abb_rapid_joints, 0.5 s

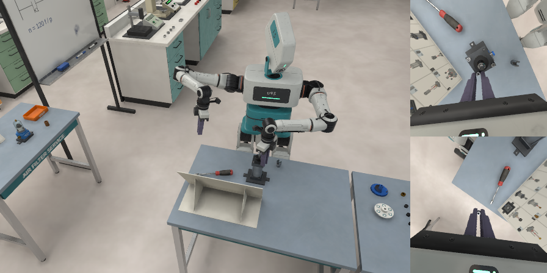R joints 141 72 -124 118 -77 99 -71, 375 -373 261, 6 -12 -99, 92 40 0, 9. L joints 91 11 -86 85 -90 94 -45, 461 1 163, 0 0 -100, -88 48 0, 14. Torso joints 369. Base. Camera 1636 -54 1348, -74 -17 -65, -20 98 -3
T_ROB_R: MoveAbsJ [140.9,71.6,-123.8,118.1,-77.5,99.1,-71.5], vmax, fine, tool0;
T_ROB_R: g_MoveTo 9.0;
T_ROB_L: MoveAbsJ [90.8,11.2,-85.9,85.1,-89.9,94.4,-44.6], vmax, fine, tool0;
T_ROB_L: g_MoveTo 14.1;
Set_torso [369.5];
Set_base [0.0,0.0,0.0];

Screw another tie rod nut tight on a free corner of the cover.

T_ROB_R: g_MoveTo 0.4;
T_ROB_L: MoveAbsJ [90.7,11.7,-85.8,86.3,-90.0,94.1,-26.5], vmax, fine, tool0;
T_ROB_L: g_MoveTo 0.1;
